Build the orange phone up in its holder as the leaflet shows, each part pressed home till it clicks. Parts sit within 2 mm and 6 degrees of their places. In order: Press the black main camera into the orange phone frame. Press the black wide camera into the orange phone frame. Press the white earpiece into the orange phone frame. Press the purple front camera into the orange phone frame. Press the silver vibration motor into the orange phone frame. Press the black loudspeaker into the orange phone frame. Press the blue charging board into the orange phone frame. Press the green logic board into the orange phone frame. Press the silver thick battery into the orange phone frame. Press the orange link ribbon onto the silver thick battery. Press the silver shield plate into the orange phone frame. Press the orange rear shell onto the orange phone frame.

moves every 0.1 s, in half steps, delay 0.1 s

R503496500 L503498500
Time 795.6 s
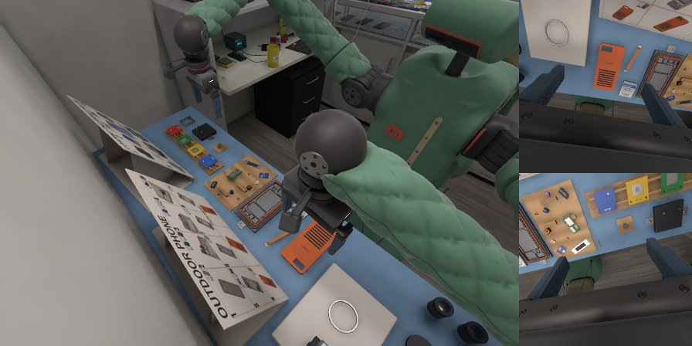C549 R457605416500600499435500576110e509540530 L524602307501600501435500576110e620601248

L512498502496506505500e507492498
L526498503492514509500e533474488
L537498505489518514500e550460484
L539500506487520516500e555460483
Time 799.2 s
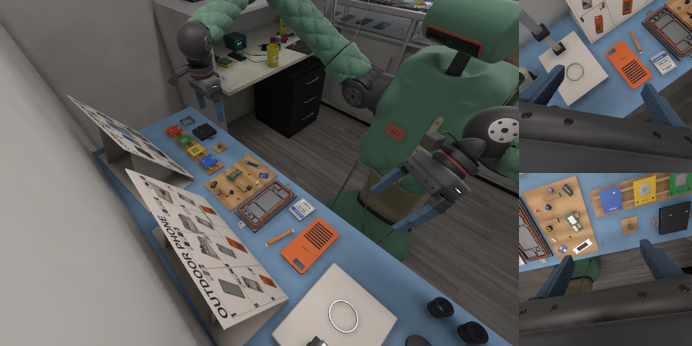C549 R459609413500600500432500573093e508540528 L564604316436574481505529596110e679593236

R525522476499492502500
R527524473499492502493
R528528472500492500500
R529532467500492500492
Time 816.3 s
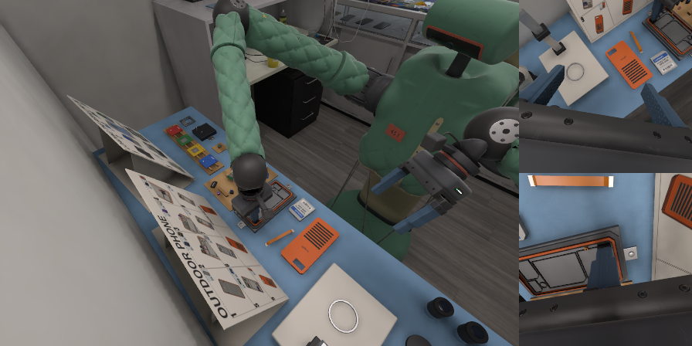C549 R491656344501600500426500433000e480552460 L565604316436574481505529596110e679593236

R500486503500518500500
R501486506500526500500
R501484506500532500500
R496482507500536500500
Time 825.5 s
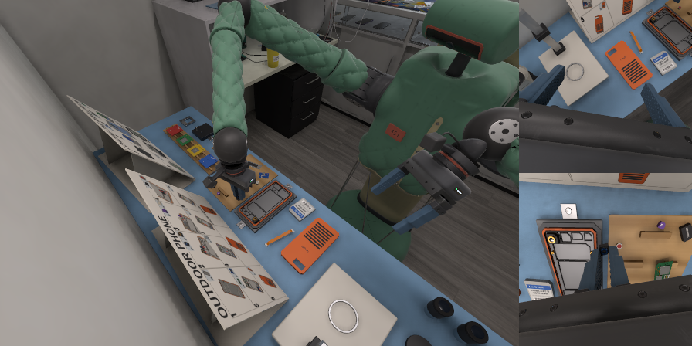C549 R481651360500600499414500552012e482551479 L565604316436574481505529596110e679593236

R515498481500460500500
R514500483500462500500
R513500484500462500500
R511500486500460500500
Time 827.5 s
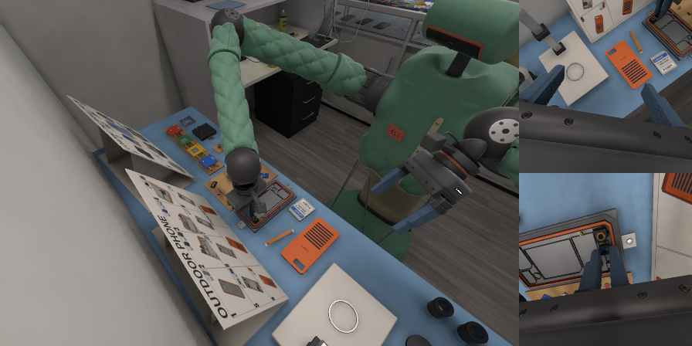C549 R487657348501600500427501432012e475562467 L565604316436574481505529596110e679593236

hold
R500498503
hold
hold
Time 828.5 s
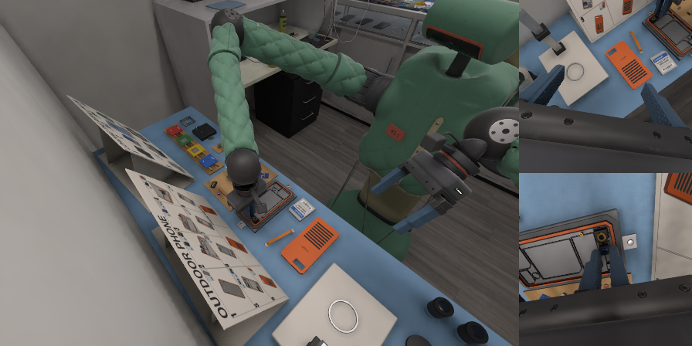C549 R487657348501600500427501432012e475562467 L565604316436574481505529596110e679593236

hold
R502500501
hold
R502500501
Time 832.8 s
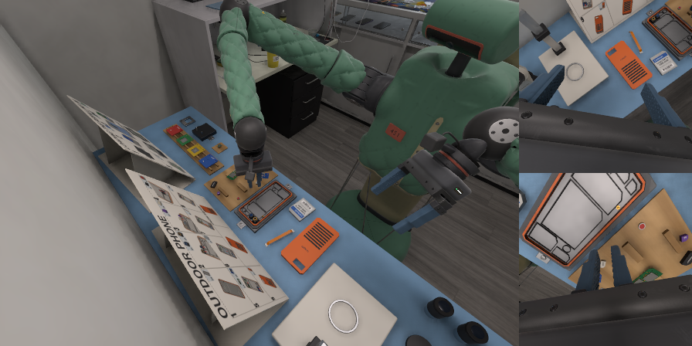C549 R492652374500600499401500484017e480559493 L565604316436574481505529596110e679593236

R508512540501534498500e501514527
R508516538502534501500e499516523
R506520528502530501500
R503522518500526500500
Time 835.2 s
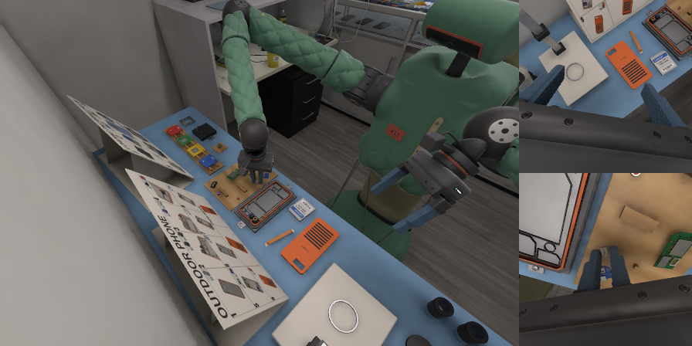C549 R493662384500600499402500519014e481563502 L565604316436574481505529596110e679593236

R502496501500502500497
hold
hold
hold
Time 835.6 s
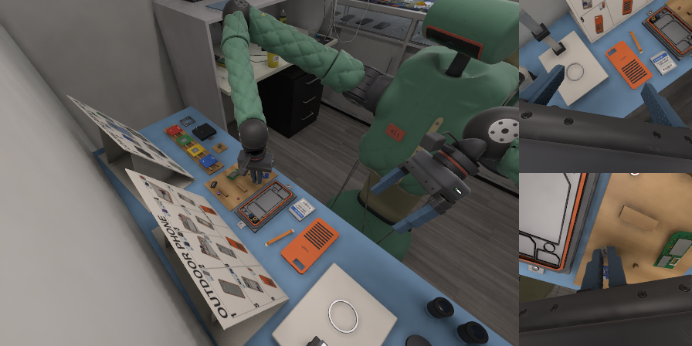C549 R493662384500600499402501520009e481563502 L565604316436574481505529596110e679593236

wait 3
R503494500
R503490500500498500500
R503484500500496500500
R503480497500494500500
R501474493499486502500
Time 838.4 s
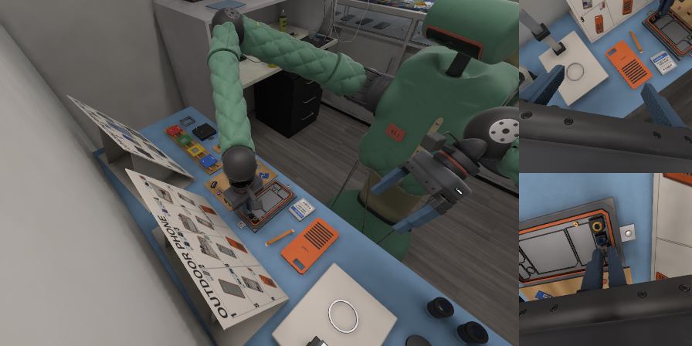C549 R485657350501600499426500432009e475562470 L565604316436574481505529596110e679593236

hold
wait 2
R500498503
hold
hold
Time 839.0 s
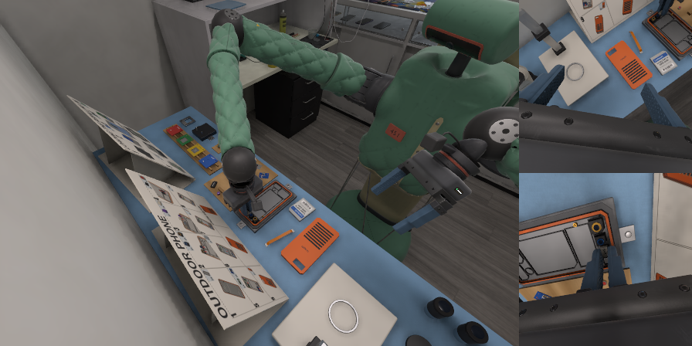C549 R485658350501600500427500432009e475563470 L565604316436574481505529596110e679593236

hold
R500498503
hold
R500498503502500501500
R502498501
hold
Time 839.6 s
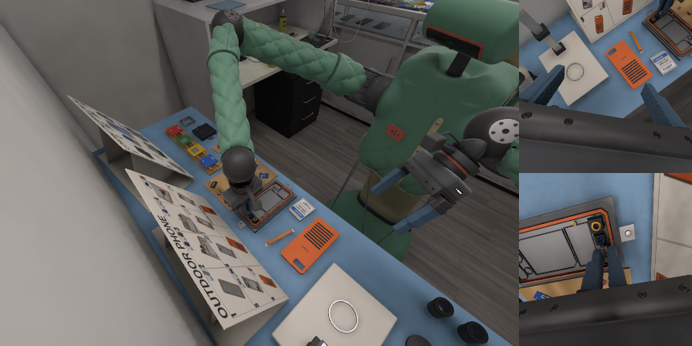C549 R484658350501600500427500432009e475563470 L565604316436574481505529596110e679593236

hold
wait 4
R499498502
hold
hold
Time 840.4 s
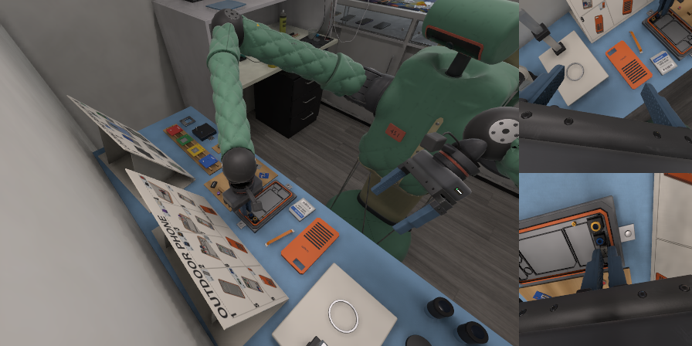C549 R484658350500600500427500432009e475563470 L565604316436574481505529596110e679593236

R500498503
hold
hold
R502498501
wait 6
R500498500
R500500500
hold
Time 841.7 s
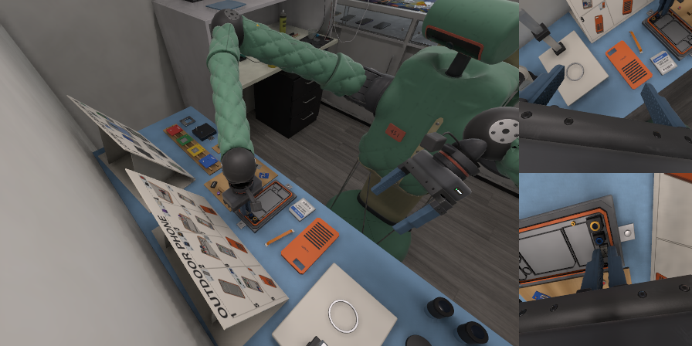C549 R484658350500600500427500432008e475563470 L565604316436574481505529596110e679593236

hold
hold
R502498501500500500505
hold
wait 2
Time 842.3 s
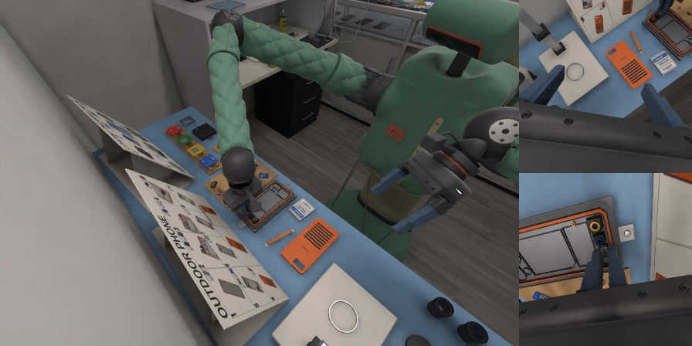C549 R484658350501600501427501432012e475563470 L565604316436574481505529596110e679593236

hold
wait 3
R502496501
R502492501
R502490501
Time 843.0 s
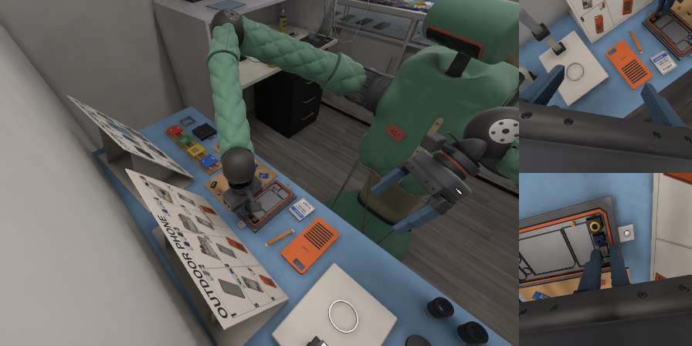C549 R484658350500600500427501432013e475563469 L565604316436574481505529596110e679593236

R502490501
hold
R503496503499500502497
R506498505
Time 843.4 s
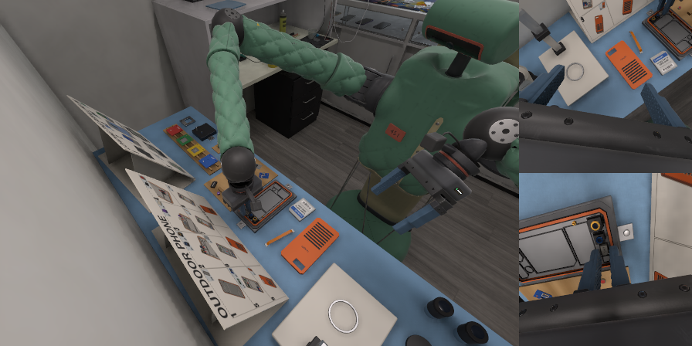C549 R484657350500600500427501432013e475562470 L565604316436574481505529596110e679593236

R506498505498498499500
R505496504498498499497
hold
R503496503500500500497
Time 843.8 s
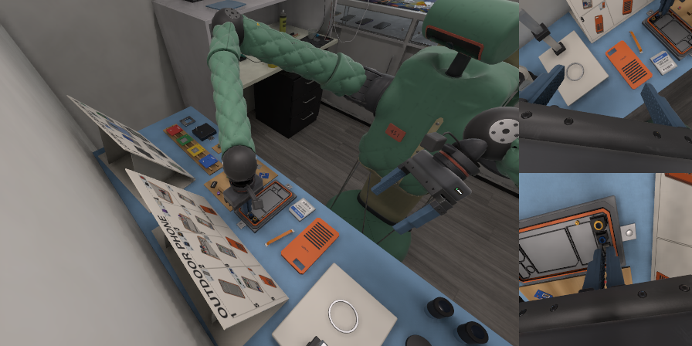C549 R485657351501600499427500431005e475562471 L565604316436574481505529596110e679593236

hold
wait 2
R502498501
R500500500
hold
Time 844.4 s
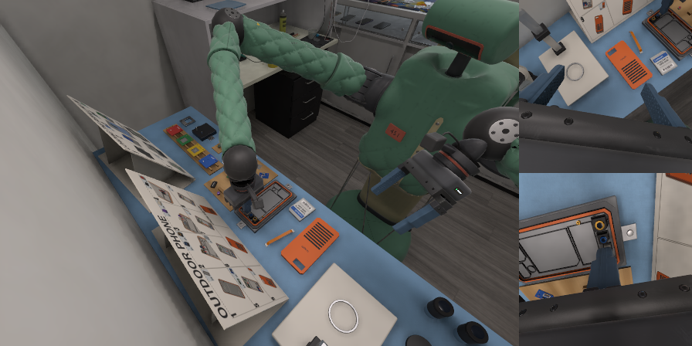C549 R485657351501600499427500431000e475562471 L565604316436574481505529596110e679593236

R500500503
hold
R502500501
R502500501
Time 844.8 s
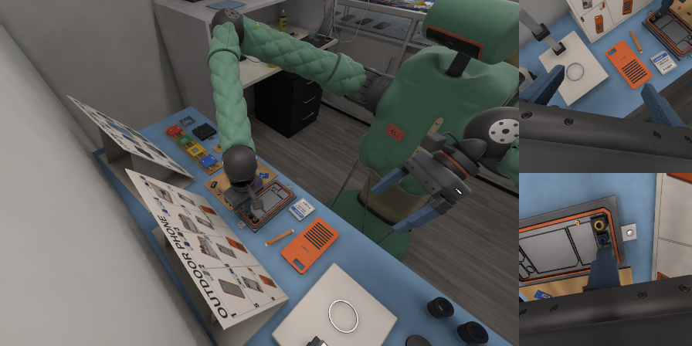C549 R485657351501600499427500431000e475562471 L565604316436574481505529596110e679593236

R502502501
hold
hold
R502500504
hold
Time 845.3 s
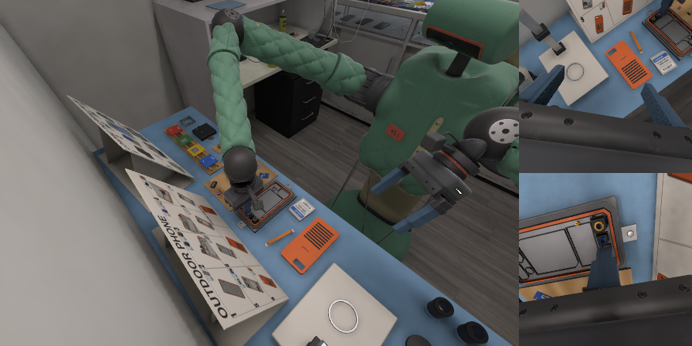C549 R485658351501600499427500432000e475563470 L565604316436574481505529596110e679593236

R502502501
hold
R503502500
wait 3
R502500501
R502496501
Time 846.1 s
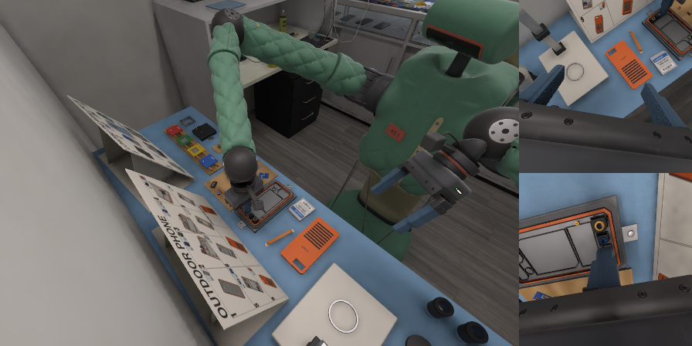C549 R485658351500600500427500432000e475563470 L565604316436574481505529596110e679593236

R502492501
R500488503
R500484503500502500500
R499484504500506500500
R496482505500510500500
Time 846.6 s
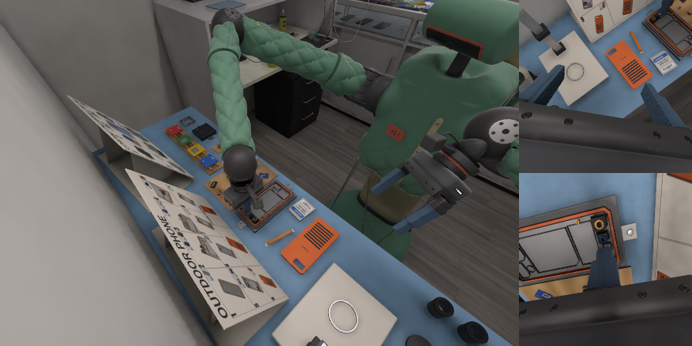C549 R485657351501600500427500432000e476562471 L565604316436574481505529596110e679593236

R491482508500516500500
R490484510500524500500
R487486513500532500500e500502500
R484488513500536500500e500502503
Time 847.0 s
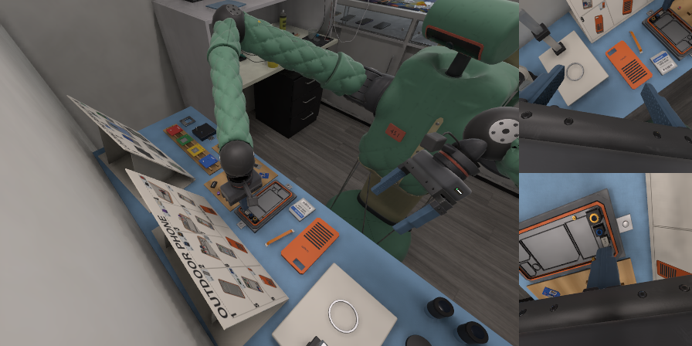C549 R483654352501600499420500441000e476560473 L565604316436574481505529596110e679593236

R480490515500538500500e500500503
R479490516500538500507e500498503
R479492516500538500500e499500504
R480496518500538500500e500502503
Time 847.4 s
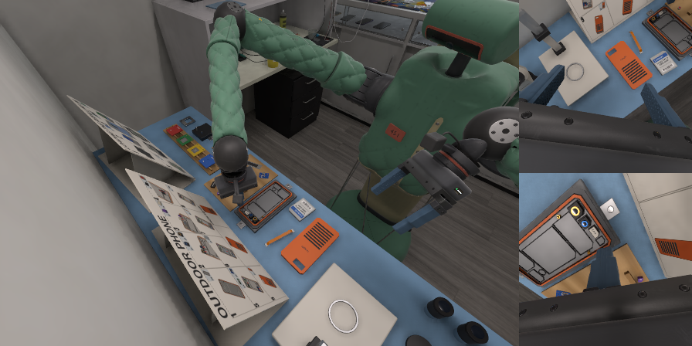C549 R479652355501600499407500464000e477559476 L565604316436574481505529596110e679593236

R479496519500538500500e502500504
R478494521500540500505e501500506
R476494519500540500500e500500503
R476498519502538501500e499502502
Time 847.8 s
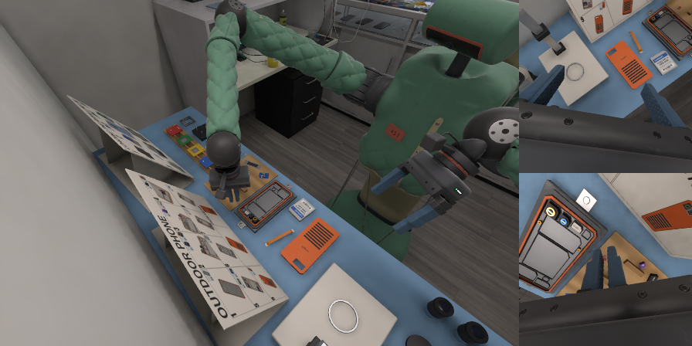C549 R475651359501600499400501492008e478558479 L565604316436574481505529596110e679593236

R476500519502538501500
R479500519500538500503
R479500519500540500500
R479500519500540500500
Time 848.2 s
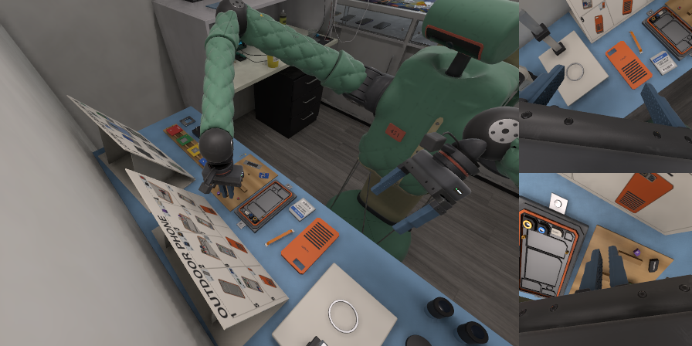C549 R470652363500600500402500520011e479558482 L565604316436574481505529596110e679593236

R479500516499538502500
R479504516499538502504
R479504516500538500500
R480502518500538500500
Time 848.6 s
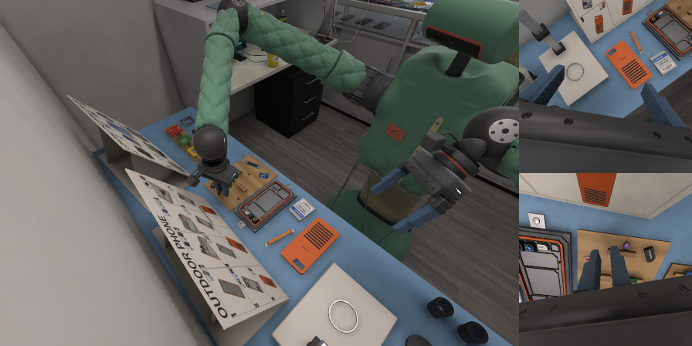C549 R466653366500600499412500547015e480557485 L565604316436574481505529596110e679593236

R480502518500540500500
R482504516500538500500e497506495
R483506515502538501500e495508493
R487508513502538501500e496504492
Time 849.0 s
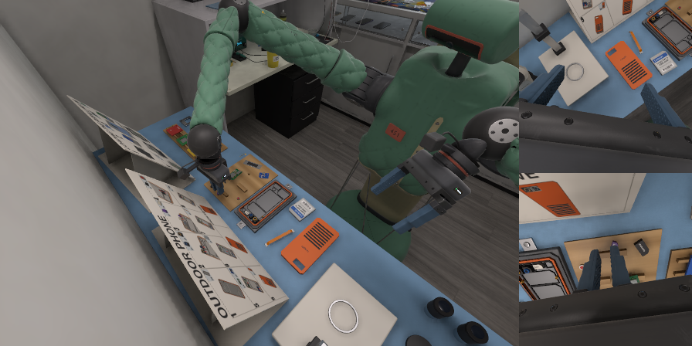C549 R462654369500600499428501569015e480556487 L565604316436574481505529596110e679593236

R492506509500538500500
R495508506500538500500
R495510506500534500500
R496510505500528500500
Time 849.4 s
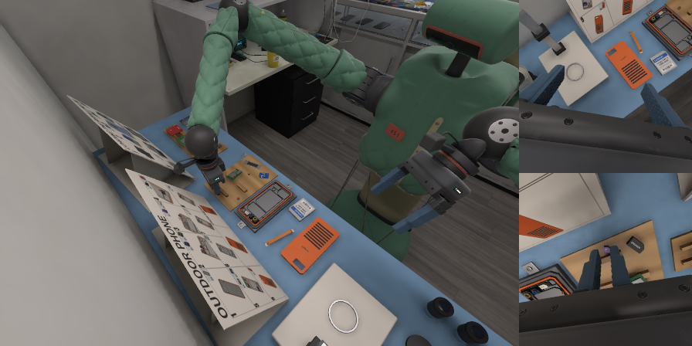C549 R459656371500600500450500586015e481556487 L565604316436574481505529596110e679593236

R497508503500520500500
R500506500499514502500
R502504501499508502500
hold
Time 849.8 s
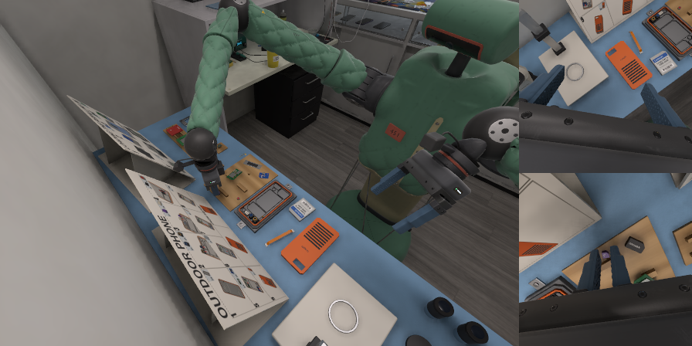C549 R458659371500600500464500593015e481555486 L565604316436574481505529596110e679593236

hold
hold
R503498500
R504500498
R503502500
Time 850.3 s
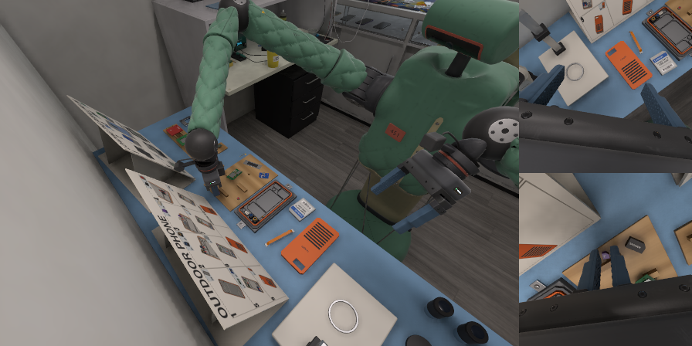C549 R459659371499600499466500594015e481555487 L565604316436574481505529596110e679593236

R502504501
R502504501
R504504501
R506504499
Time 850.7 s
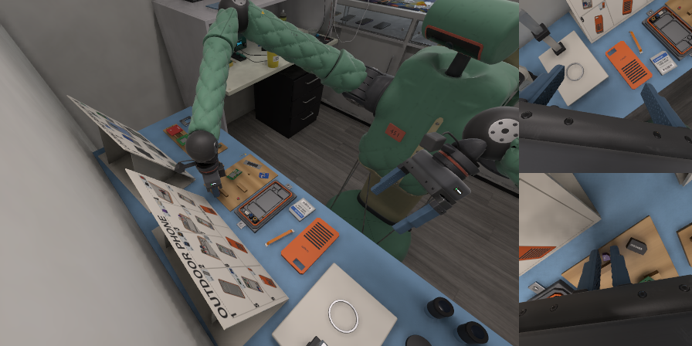C549 R459661371499600499466500594015e481555486 L565604316436574481505529596110e679593236

R503502500
hold
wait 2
R503498500500500500497
hold
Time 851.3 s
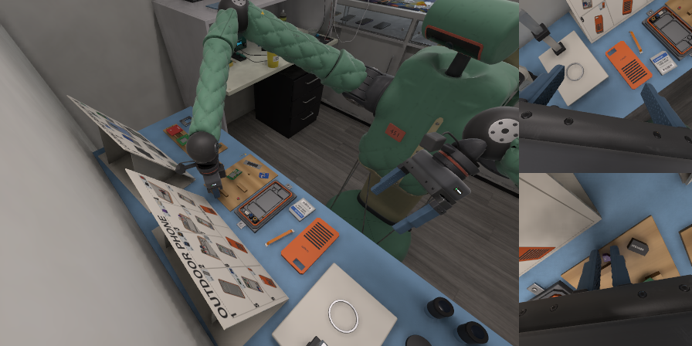C549 R459662371499600499466500594015e480556486 L565604316436574481505529596110e679593236

hold
R502496501500500500497
hold
hold
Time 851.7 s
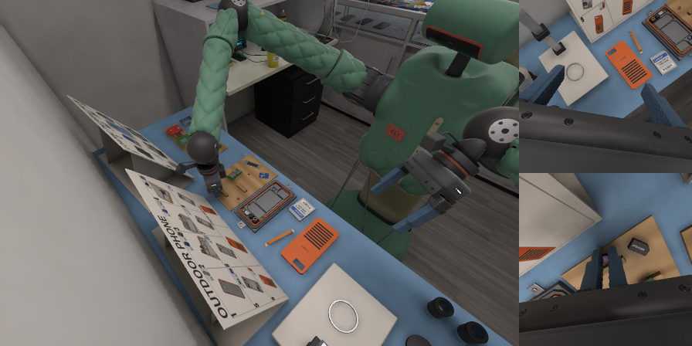C549 R459662371499600500466500594009e480556485 L565604316436574481505529596110e679593236

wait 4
R502494501
R502488501
R503480500500498500500
R504476498500496500500
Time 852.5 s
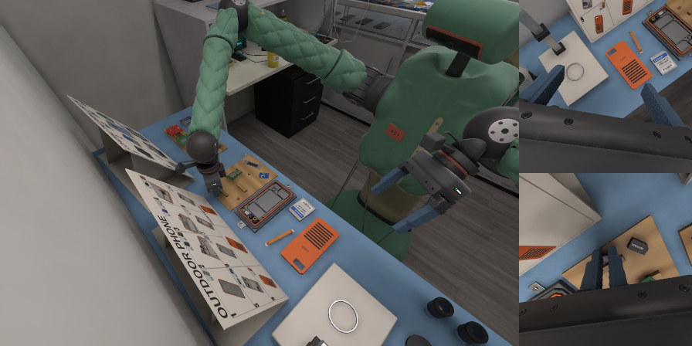C549 R459660371500600500465500594010e480555486 L565604316436574481505529596110e679593236

R508472496500492500500
R512470492500488500500
R521470484500486500500
R529474480500486500500
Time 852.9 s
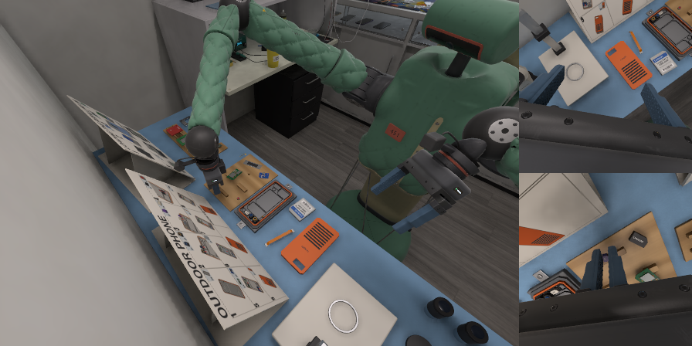C549 R461655370500600499459500591010e481554486 L565604316436574481505529596110e679593236

R536478475500486500500
R538482472500484500500
R540488470500486500500e495500462
R542492470500486500500e493500461
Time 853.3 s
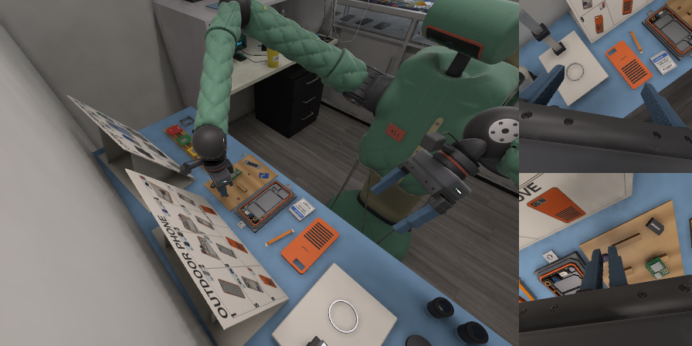C549 R468651364500600499450500586010e482551482 L565604316436574481505529596110e679593236

R542496470500486500500e494500457
R540498470500484500500e495498455
R538502472500486500500e494502457
R538502472500486500500e493504461
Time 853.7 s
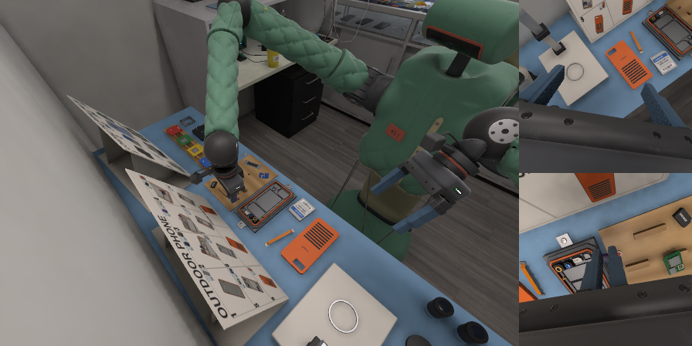C549 R476651358500600500441500580010e482550476 L565604316436574481505529596110e679593236

R533508478500486500500e492508462
R527512483498486499500e494510467
R517516488498488499500e493512471
R511518493500492500500e491514477
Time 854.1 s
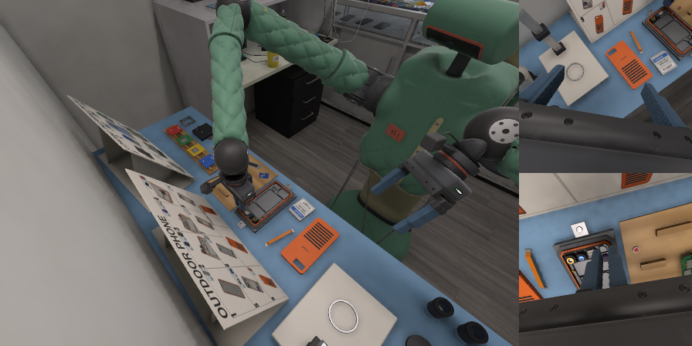C549 R482654353500600500433500574010e482549470 L565604316436574481505529596110e679593236

R504514498
R502510501499498502500
hold
R500500503
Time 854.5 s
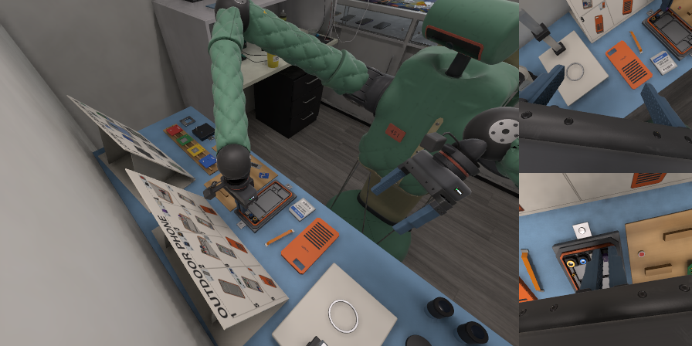C549 R483657353499600499431500572010e481551468 L565604316436574481505529596110e679593236

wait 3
R500498503
R500500503
hold
R500502500501498498500
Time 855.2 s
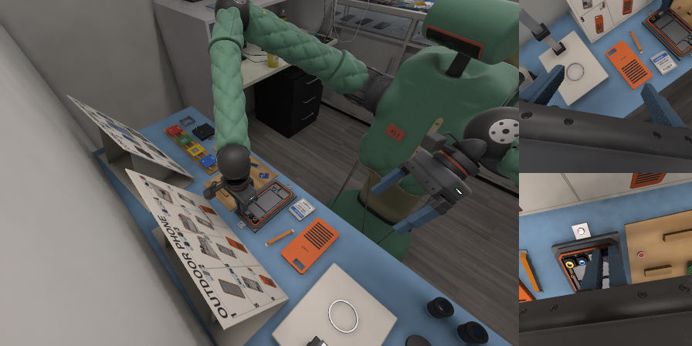C549 R482657353499600499431500572010e481551469 L565604316436574481505529596110e679593236

hold
R500502500
hold
hold
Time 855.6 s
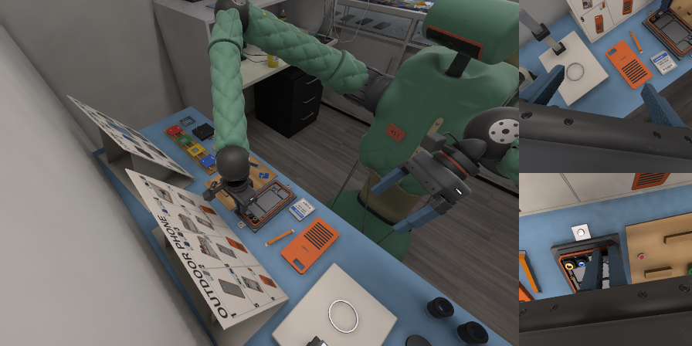C549 R482658353500600500430500572010e480552468 L565604316436574481505529596110e679593236

hold
R502498501500500500505
hold
hold
hold
